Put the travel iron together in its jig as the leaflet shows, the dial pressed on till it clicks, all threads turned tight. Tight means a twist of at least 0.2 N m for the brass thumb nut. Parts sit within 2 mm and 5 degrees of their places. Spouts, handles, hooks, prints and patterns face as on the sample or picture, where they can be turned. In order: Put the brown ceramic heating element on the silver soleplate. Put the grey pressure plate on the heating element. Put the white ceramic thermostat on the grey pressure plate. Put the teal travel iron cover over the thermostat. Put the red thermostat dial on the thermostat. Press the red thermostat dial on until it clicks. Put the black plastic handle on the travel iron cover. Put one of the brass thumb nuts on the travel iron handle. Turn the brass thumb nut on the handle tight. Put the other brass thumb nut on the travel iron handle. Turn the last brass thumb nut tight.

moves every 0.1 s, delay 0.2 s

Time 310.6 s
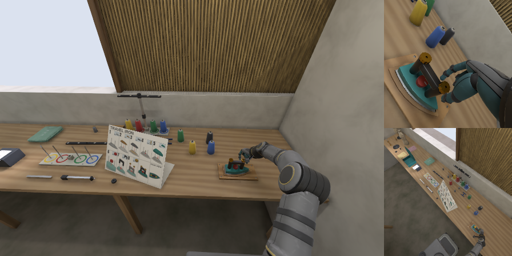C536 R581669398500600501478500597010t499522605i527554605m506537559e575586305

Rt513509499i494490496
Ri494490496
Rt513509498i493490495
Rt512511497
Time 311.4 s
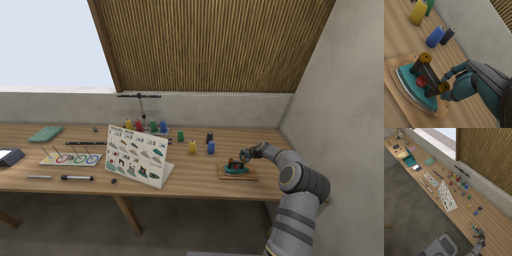C536 R581669398500600501478499597008t505524605i521552605m506537559e575586305

Rt508516495
Rt503499500i498502500
Rt502496500i498505500
Rt501496500
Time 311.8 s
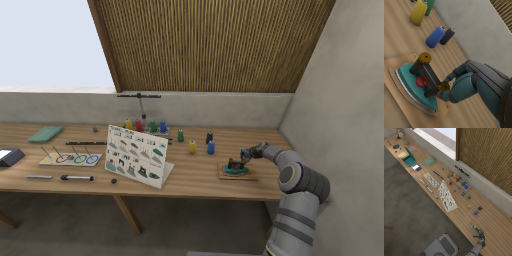C536 R581669398500600501478499597011t512522605i514554605m506537559e575586305

Rt496497500i504503500
Rt489500500i510499500
Rt485505500i514495500
Rt487507500i512493500
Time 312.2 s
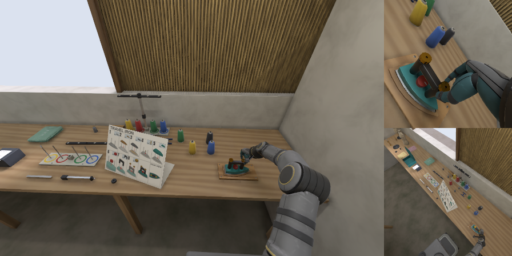C536 R581669398500600501478499597017t513518605i513559605m506537559e575586305

Rt495509499i505491499
Rt505513499i497488498
Rt511515498i492485496
Rt513510499i493489496
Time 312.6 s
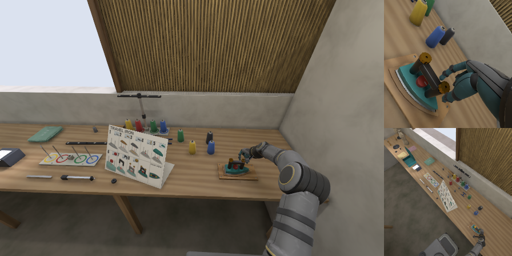C536 R581669398500600501478499597008t498523605i528552605m506537559e575586305

Ri493490496
Rt512510498i493490495
Rt512511497
Rt512512496i494489494
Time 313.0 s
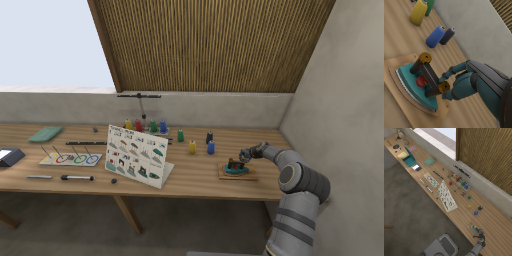C536 R581669398500600501478499597004t502526605i525548605m506537559e575586305

Rt512513496i494489495
Rt512514495i494488495
Rt511515495
Rt509516495i498486495
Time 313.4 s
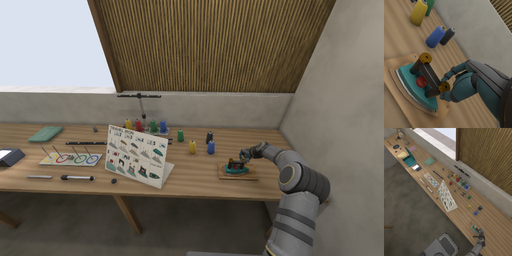C536 R581669398500600501478500597009t506523605i520552605m506537559e575586305

Rt503500500i497501500
Rt502497500i498504500
Rt500495500i498505500
Rt497496499i501503499
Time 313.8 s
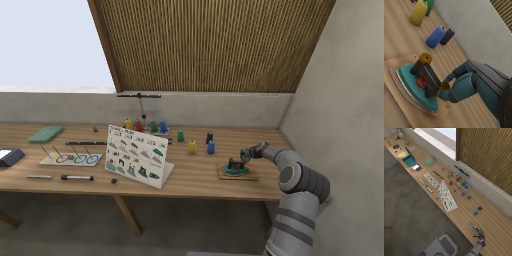C536 R581669398500600501477499597011t514522605i514554605m506537559e575586305

Rt491499500i508501500
Rt486503500i513497500
Rt485507500i514494500
Rt492508500i508492500
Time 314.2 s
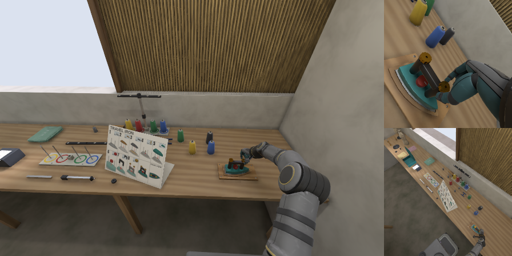C536 R581669398500600501478499597017t511517604i515558605m506537559e575586305

Rt501511499i500489498
Rt509514498i493486496
Rt511515498i491486495
Rt512509499i493490496
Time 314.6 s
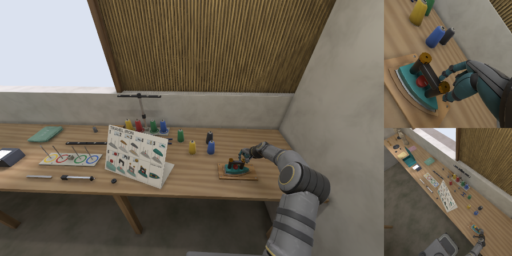C536 R581669398500600501478499597006t499525605i527550605m506537559e575586305

Rt512509499
Rt513510498i495490496
Rt513511497
Rt513511497i494489495
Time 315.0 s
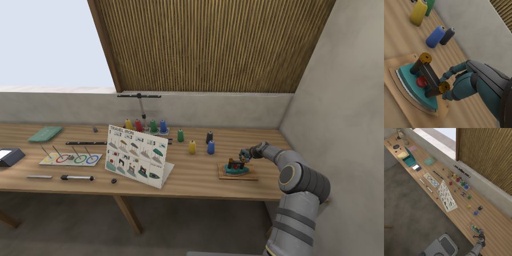C536 R581669398500600501478499597004t501526605i523549605m506537559e575586305

Rt513512496i494489495
Rt513513496
Rt513514496i496488495
hold
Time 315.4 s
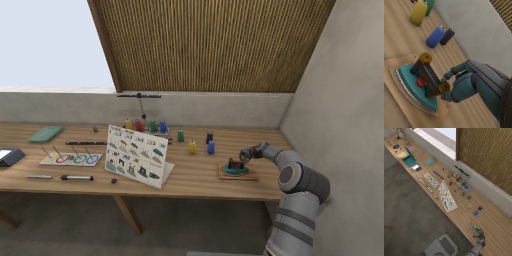C536 R581669398500600501477499597008t504524604i520551605m506537559e575586305

Rt505497500i497503500
Rt504495500i499506500
Rt502495500i500505500
Rt497498500i505502500
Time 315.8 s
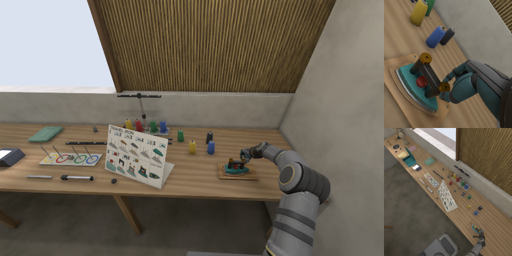C536 R581669398500600501477499597011t507522604i516554605m506537559e575586305

Rt491502500i510498500
Rt488506500i511494500
Rt491508500i508493500
Rt499509500i502491499
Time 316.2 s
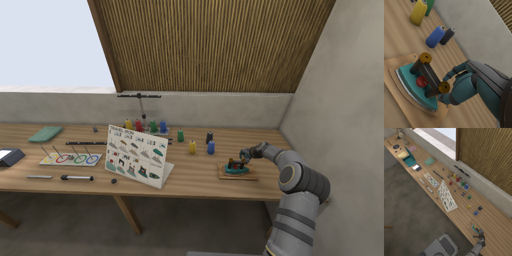C536 R581669398500600501478499597017t506518604i520558606m506537559e575586305

Rt507513499i495488497
Rt512514498i492485495
Rt513509499i493490496
hold
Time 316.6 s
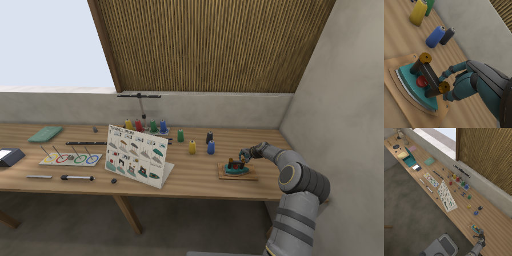C536 R581669398500600501478500597003t500527604i526548605m506537559e575586305

hold
hold
Ri495490496
Rt513510498
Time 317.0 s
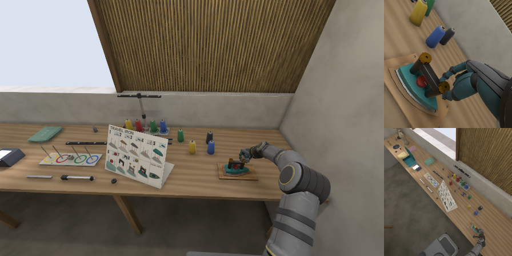C536 R581669398500600501477499597004t501526604i524549605m506537559e575586305

hold
Ri495490495
Rt513511498
Rt509512497
Rt505505499i498497498
